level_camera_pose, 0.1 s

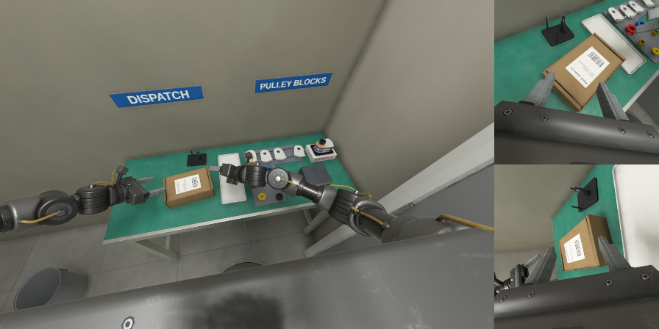R -123 630 422, -76 49 43, 61 77 19, 70. L -371 622 349, 46 65 60, 80 0 -61, 70. Base. Head -9 54. Camera 783, 0 81 59, 100 0 0
R469657355424549543561577519070 L407655337546565560580500439070 B500500500 E500500

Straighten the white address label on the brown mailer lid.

done
